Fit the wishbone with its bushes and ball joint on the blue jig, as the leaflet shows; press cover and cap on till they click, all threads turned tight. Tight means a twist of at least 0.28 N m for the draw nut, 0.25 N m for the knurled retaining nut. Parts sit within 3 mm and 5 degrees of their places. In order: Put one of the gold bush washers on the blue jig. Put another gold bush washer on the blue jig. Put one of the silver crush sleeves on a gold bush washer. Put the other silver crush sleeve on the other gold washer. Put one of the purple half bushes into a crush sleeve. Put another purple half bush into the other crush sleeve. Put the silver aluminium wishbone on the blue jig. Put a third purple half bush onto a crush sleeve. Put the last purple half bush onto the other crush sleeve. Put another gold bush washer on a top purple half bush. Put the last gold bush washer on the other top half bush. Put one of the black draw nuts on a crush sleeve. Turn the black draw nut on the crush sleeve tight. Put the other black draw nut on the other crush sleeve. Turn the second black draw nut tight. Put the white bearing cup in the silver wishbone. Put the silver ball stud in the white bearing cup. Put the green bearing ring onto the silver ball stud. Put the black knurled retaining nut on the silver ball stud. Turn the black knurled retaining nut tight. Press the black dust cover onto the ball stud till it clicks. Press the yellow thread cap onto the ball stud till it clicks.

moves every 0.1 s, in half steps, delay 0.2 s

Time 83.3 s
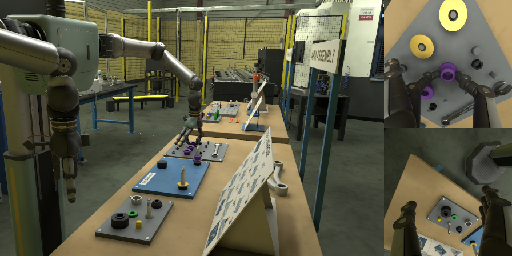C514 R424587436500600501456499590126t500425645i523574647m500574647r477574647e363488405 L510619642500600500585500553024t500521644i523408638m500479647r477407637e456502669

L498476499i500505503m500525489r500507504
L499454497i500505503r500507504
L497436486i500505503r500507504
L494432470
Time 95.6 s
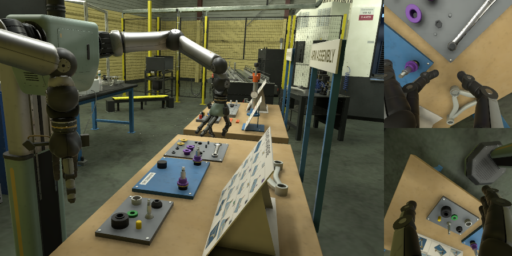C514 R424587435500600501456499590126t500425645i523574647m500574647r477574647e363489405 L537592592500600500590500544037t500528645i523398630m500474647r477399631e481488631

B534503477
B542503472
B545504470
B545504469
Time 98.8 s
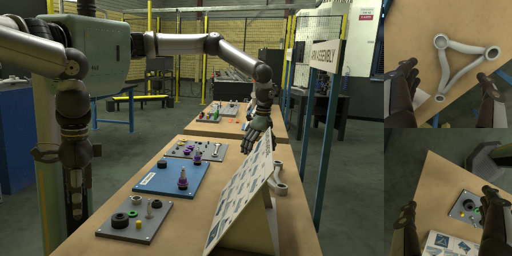C514 R437587418500600501471499596126t500425645i523574647m500574647r477574647e372488397 L578599547500600500586500551112t500566645i523436647m500436647r477436647e526497588

L503526497494492504500t500494500i500511500m500511500r500511500
L499512502t500494500i500511500m500511500r500511500
Lt500493499i500511500m500511500r500511500
L497500501t500492499i500511500m500511500r500511500
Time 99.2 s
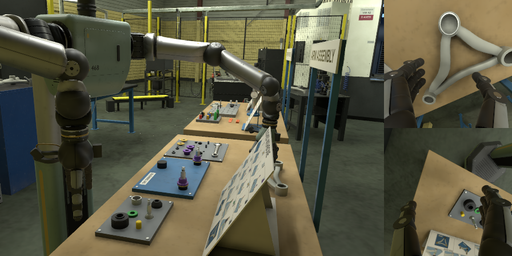C514 R437587418500600501471499596126t500425645i523574647m500574647r477574647e372489397 L580608543496600497577505563091t500558646i523449647m500449647r477449647e526503582

Lt500492500i500511500m500511500r500512500
Lt500491500i500511500m500511500r500512500
Lt500490500i500511500m500511500r500511500
Lt500490500i500505500m500505500r500505500
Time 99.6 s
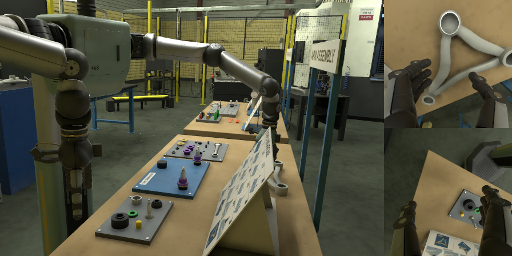C514 R437587418500600501471499596126t500425645i523574647m500574647r477574647e372489397 L580608543496600497578505563071t500550645i523462647m500462647r477462647e526504582

Lt500491500i500504500m500505500r500504500
Lt500490500
Lt500499499m500502499
Lt500495499i500504499m500504499r500504499
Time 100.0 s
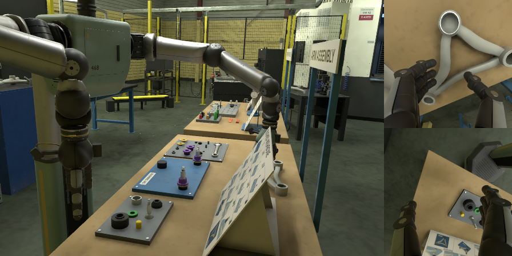C514 R437587418500600501471499596126t500425645i523574647m500574647r477574647e372489397 L580608543496600497578505563052t500539645i523469647m500470647r477470647e526504582

Lt500498500i500501500m500500499r500500499
Lt500495500m500499500r500499500
Lt500499500m500499500r500499500
Lt500493499i500503499m500503500r500503500
Lt500498500i500500499m500500501r500499500
Lt500496499i500502499m500501500r500501500
Lt500500501i500498500m500498500r500498500
Lm500499500
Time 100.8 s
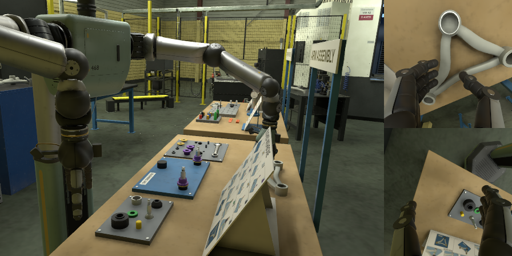C514 R437587418500600501471499596126t500425645i523574647m500574647r477574647e372489397 L580608543496600497578505563041t500531645i523472646m500472646r477471646e526504582

hold
L491502501
L482514498497498501500
L478526496497496501500
L484532498500496500500t500500499
L491534501
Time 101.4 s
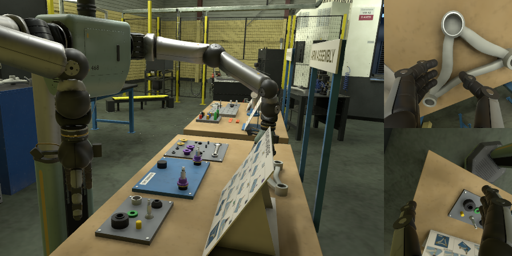C514 R437587418500600501471499596126t500425645i523574647m500574647r477574647e372489397 L578611542496600496577506564042t500531645i523471646m500471647r477471646e526505584

L497534501
L499532502
L497532501
L497526501
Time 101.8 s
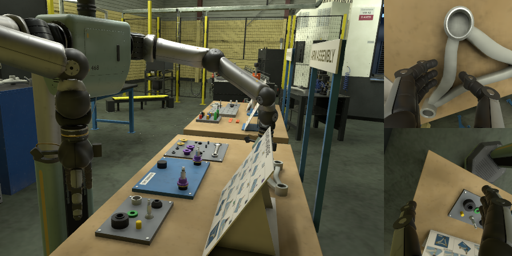C514 R437587418500600501471499596126t500425645i523574647m500574647r477574647e372489397 L577619542496600497576505565042t500531645i523471646m500471647r477471646e525510581

L497512503
L497504503t500500501
L497504503
Lt500499501i500502500m500503500r500502500
